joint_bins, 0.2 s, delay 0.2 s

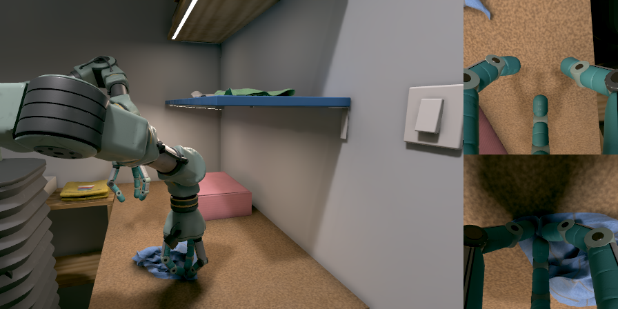R joints 95 31 -119 86 -104 75 87, 550 -198 11, 0 1 -100, -56 83 1, 8, tips 0 -16 142, 9 5 142, -9 5 141. L joints 117 22 -126 116 -94 58 -97, 440 61 119, 6 -15 -99, -97 -26 -2, 48, tips 0 32 146, 28 -16 147, -28 -16 147. Torso joints 309. Base. Camera 458 -805 385, 31 94 -17, 95 -31 1

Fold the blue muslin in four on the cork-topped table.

128 128 128 128 128 128 128 47 128 127 128 132 130 129 125 130 130 128 128 128 128 128 128 127 87 128 128 128 128 128 128 128 128 128 128 128 128 128
